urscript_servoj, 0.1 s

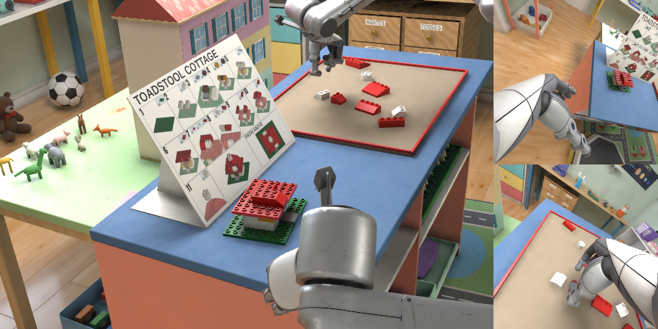R joints 50 98 -67 107 81 -103 162, 435 -666 91, 3 -4 -100, -74 -67 0, 15, tips 16 29 122, 17 73 124, 7 47 80, -11 44 71. L joints 51 69 -41 75 -62 81 -157, 603 298 176, -53 -63 -57, -83 25 50, 104, tips 9 10 133, 25 -112 135, 6 -113 135, -11 -113 131. Torso joints 591. Base. Camera 719 974 716, -3 -88 -48, -100 7 -7
servoj([0.8749, 1.7095, -1.1625, 1.8751, 1.4182, -1.8033, 2.8227]) # right
rq_move(218) # right
set_thumb([0.016, 0.029, 0.122]) # right
set_index([0.017, 0.073, 0.124]) # right
set_middle([0.007, 0.047, 0.080]) # right
set_ring([-0.011, 0.044, 0.071]) # right
servoj([0.8894, 1.1978, -0.7142, 1.3011, -1.0787, 1.4185, -2.7411]) # left
rq_move(0) # left
set_thumb([0.009, 0.010, 0.133]) # left
set_index([0.025, -0.112, 0.135]) # left
set_middle([0.006, -0.113, 0.135]) # left
set_ring([-0.011, -0.113, 0.131]) # left
set_torso([0.591])
set_base([0.000, 0.000, 0.0000])

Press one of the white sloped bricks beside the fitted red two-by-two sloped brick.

servoj([0.8505, 1.6671, -1.1724, 1.7854, 1.4431, -1.7947, 2.8786]) # right
set_index([0.017, 0.074, 0.123]) # right
servoj([0.8891, 1.1979, -0.7141, 1.3005, -1.0782, 1.4194, -2.7420]) # left
set_base([0.000, 0.000, 0.0002])
